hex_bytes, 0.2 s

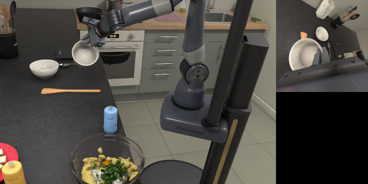R -220 422 1138, -68 61 41, -27 -73 63, 7. Camera 691, 4 51 86, 100 -8 0

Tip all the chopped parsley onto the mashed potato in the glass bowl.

6F397098690483691FFFF
